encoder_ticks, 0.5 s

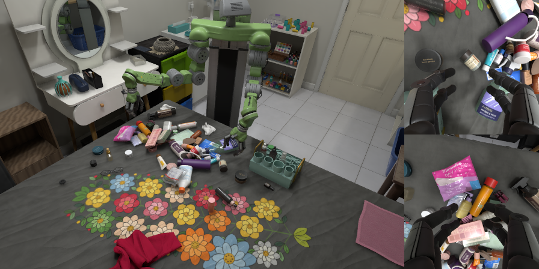R joints 50 4 84 23 123 145 -88, 390 -564 194, 0 0 -100, -94 33 0, 47, tips 19 -32 146, 18 31 146, -18 32 147, -18 -32 146. L joints -5 12 75 15 55 -118 104, 607 85 149, 7 -28 -96, -55 -81 20, 61, tips 18 39 147, 18 -38 147, -18 -38 147, -18 38 147. Torso joints 419. Base. Camera 1783 34 1163, -78 -8 -62, -13 99 3
2616,2095,3008,2308,3443,3695,1044,47,19,-32,146,18,31,146,-18,32,147,-18,-32,146,1994,2183,2897,2218,2679,708,3233,61,18,39,147,18,-38,147,-18,-38,147,-18,38,147,419,0,0,2048

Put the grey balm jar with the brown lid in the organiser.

2616,2095,3010,2308,3442,3696,1043,47,19,-32,146,18,31,146,-18,32,147,-18,-32,146,1907,2386,2724,2089,2502,788,3634,61,18,39,147,18,-39,147,-18,-39,147,-18,38,147,419,0,0,2048
